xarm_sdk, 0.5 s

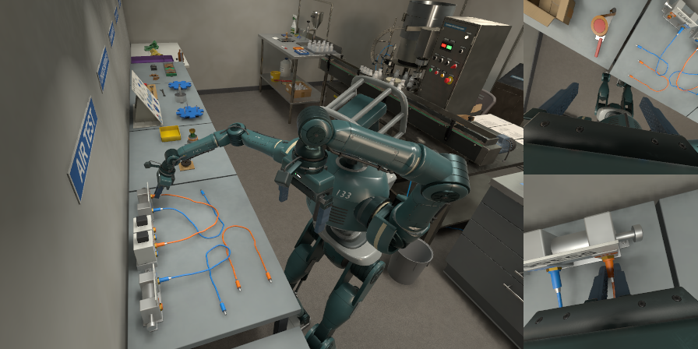R 498 -652 53, 42 -14 -90, -29 -96 2, 12. L 393 139 501, 0 0 -100, 0 -100 0, 110. Base. Camera 777 481 952, -50 -64 -58, -81 59 5
right.set_servo_cartesian([497.9, -652.3, 52.8, 179.0, -26.0, -16.2])
right.set_gripper_position(94)
left.set_servo_cartesian([393.3, 138.7, 501.0, -180.0, 0.0, 0.0])
left.set_gripper_position(850)
base.move(0.0, 0.0, 0.0)

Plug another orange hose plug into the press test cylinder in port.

right.set_servo_cartesian([495.3, -651.1, 53.9, 179.1, -26.2, -16.2])
right.set_gripper_position(218)
left.set_servo_cartesian([392.5, 139.5, 501.1, -180.0, -0.1, 0.0])
base.move(-0.5, 0.3, -0.1)
